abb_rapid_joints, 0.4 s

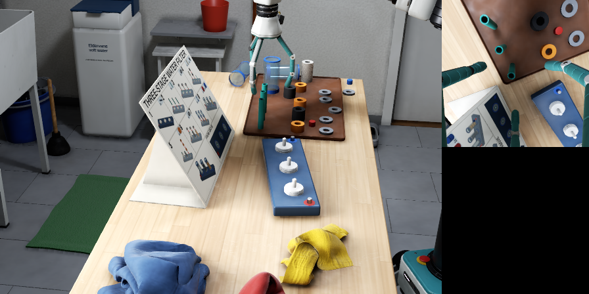R joints 111 47 -99 84 -80 94 108, 590 -229 970, -1 0 -100, -31 95 0, 112, tips 0 -61 200, 55 31 200, -55 31 200. Torso joints 281. Base. Camera 1021 1439 1642, -16 -88 -46, -98 18 0
MoveAbsJ [110.7,47.4,-99.1,84.5,-80.1,93.6,108.3], vmax, fine, tool0;
g_MoveTo 111.8;
Set_thumb [0.0,-61.4,199.8];
Set_index [54.5,31.1,199.8];
Set_middle [-54.5,31.1,199.8];
Set_torso [280.6];
Set_base [0.0,0.0,0.0];

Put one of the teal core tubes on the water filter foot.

MoveAbsJ [108.5,47.7,-99.4,84.1,-81.5,91.1,105.9], vmax, fine, tool0;
g_MoveTo 76.6;
Set_thumb [0.0,-41.9,199.8];
Set_index [38.0,21.9,199.8];
Set_middle [-38.0,21.9,199.8];
